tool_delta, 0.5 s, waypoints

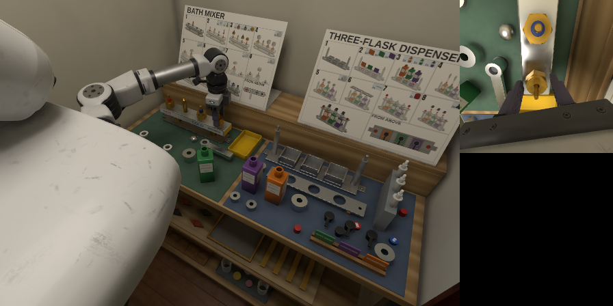R -48 580 788, 0 100 0, 30 0 96, 48. Camera 676, -1 69 72, 100 1 0

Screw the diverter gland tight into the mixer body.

R500500503500499366500
